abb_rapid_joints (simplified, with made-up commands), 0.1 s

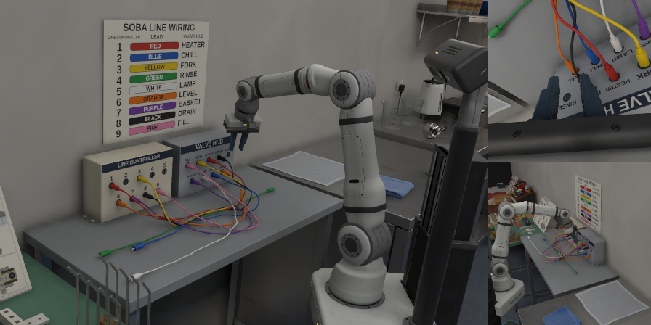R joints 46 10 97 -10 54 28, 415 -413 175, 12 -33 -94, 94 35 0, 23. Torso joints 370. Base. Camera 436 1271 681, -3 -95 -32, -100 0 9
MoveAbsJ [46.1,10.2,96.9,-9.7,54.5,28.1], v10, fine, tool0;
g_MoveTo 23.4;
Set_torso [369.5];
Set_base [0.0,0.0,0.0];

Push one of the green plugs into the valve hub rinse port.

MoveAbsJ [48.6,9.0,98.9,-12.8,54.4,36.6], v200, fine, tool0;
Set_base [0.0,-0.1,0.0];
